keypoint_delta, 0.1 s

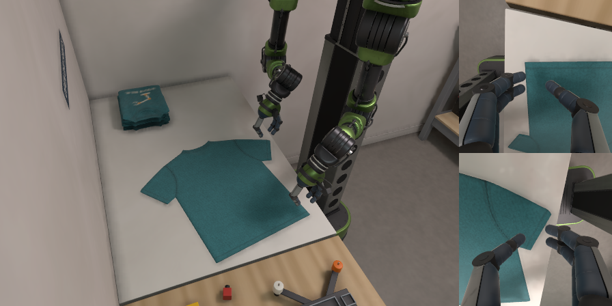R 166 912 1081, 0 100 0, 87 0 50, 32, tips 0 -25 145, 12 24 146, -12 24 146. L 266 913 746, 0 100 0, -91 0 -42, 32, tips 0 25 145, 12 -24 146, -12 -24 146. Base. Camera 1791, 2 69 72, 100 -2 0

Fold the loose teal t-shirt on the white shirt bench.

R499504501497501497505501501t500501500i500500500m500500500 L500503500495501497503501501t500500500i500500500m500500500 B500500500
